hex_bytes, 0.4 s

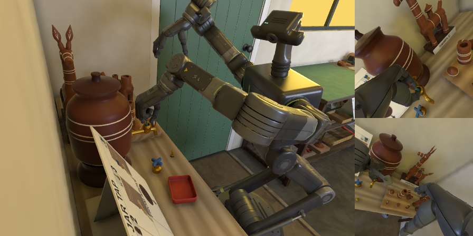R 1 255 885, 0 100 0, -98 0 -20, 96, tips 15 -12 123, 21 106 124, 4 106 125, -13 107 122, -28 104 102. L -69 429 676, 0 100 0, 97 0 23, 6, tips 15 -31 124, 16 -60 125, 7 -43 74, -10 -40 66, -21 -39 60. Camera 596, 5 52 85, 100 -9 0

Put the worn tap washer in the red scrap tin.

800800800800800800000800800800800800800800800800800800800800800800800800800800800800FFF8057DA800805833801800800800800800800800800800
